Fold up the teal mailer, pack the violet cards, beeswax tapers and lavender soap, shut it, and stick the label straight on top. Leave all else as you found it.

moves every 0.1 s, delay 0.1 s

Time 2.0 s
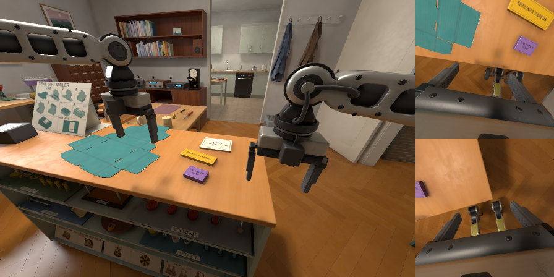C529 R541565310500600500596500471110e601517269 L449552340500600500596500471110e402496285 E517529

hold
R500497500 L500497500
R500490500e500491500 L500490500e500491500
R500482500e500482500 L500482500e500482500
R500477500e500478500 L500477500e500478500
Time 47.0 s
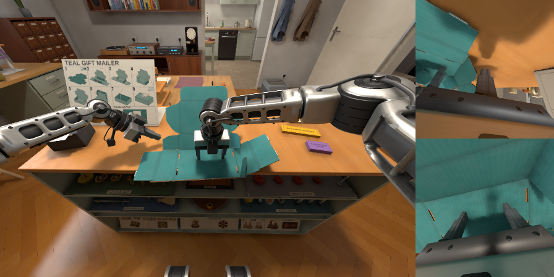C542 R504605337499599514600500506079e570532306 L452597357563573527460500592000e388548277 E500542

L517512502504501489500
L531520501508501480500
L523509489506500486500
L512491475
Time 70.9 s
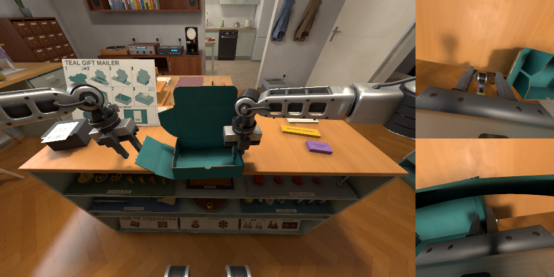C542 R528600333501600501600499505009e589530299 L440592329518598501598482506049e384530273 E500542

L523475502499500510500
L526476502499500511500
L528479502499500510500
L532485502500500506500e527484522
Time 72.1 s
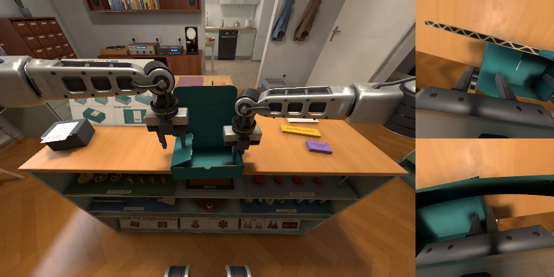C542 R528600333501600501600499505009e589530299 L474585331500600501600500506050e411521296 E500542

L501528501
L499527501e502508502
L498524500e502509502
L498516500e500507501
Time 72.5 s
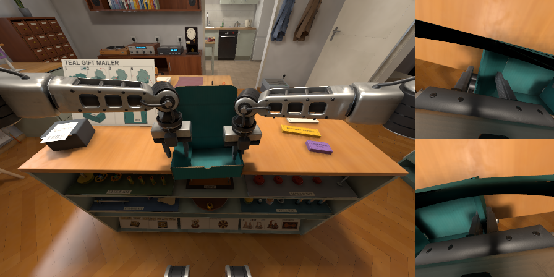C542 R528600333501600501600499505009e589530299 L475596331500600501600500505050e412526298 E500542

hold
hold
hold
L495500501499500501460
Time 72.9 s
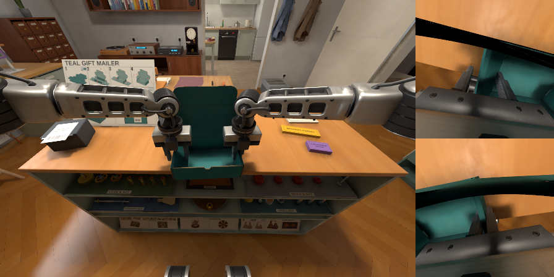C542 R528601333501600501600499505009e589530299 L475599331501600500600499505050e412528298 E500542

L492499501499500501460
L494499501500500500461
hold
hold
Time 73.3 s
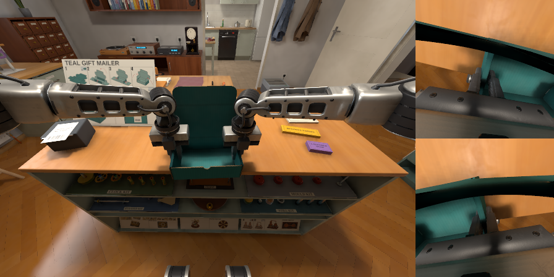C542 R527601333500600501600500505009e589530299 L473599331502600500600498505015e411528297 E500542

L499502500
hold
hold
L501506501500499500497
L501511501
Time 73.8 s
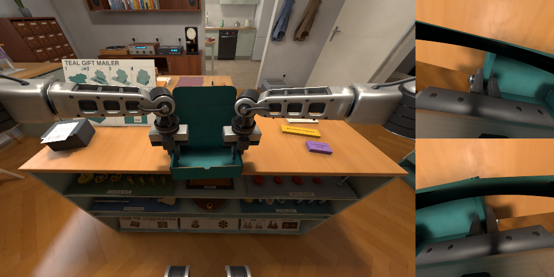C542 R527601333500600501600500505009e589530299 L472599331500600500600500505008e411527297 E500542

L501515501500500500500
L501519500500500500505
L500519500
hold
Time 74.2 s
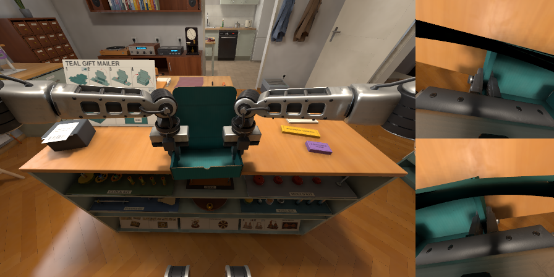C542 R527601334500600501600500505009e589530300 L473600331499600501600501505009e411528298 E500542

L501513500
hold
R501505500 L501510500
R500501502 L500504500
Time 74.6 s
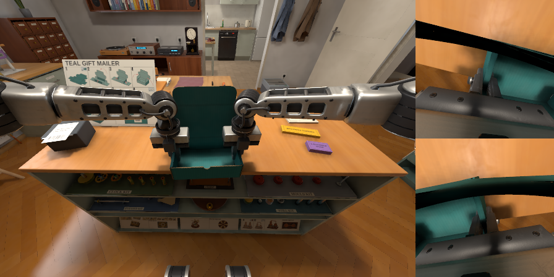C542 R527601334500600501600500505009e589530300 L473601331500600501600500505009e411529298 E500542

R500497506499501500500 L500498503
R500496515499502500500 L500496513499501500500
R500497521500503500500 L500496522500502500500
R500499523501503500500 L501498526500503500500
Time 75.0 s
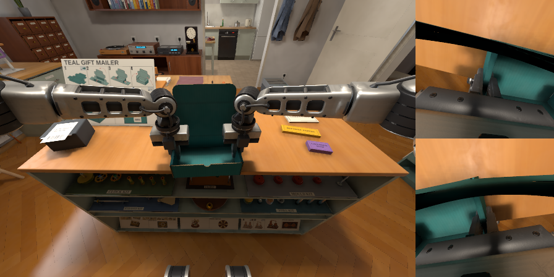C542 R527600336500600500600500505009e588530300 L472600334500600500600500505009e412528297 E500542

R501500524501503500500 L501499528500503500500
R500500524501504500500 L501500529500503500500
R500501523 L501500528500503500500
R500503517501502500500 L501502521
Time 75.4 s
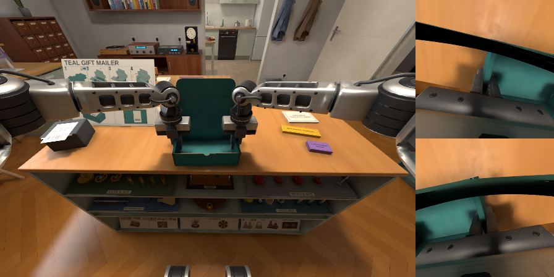C542 R527600346500600499600500501009e583531302 L472600346500600500600500501009e418530300 E500542

R500505509501502500500 L500504514500501500500
R500503504 L500503507
R500502501
hold
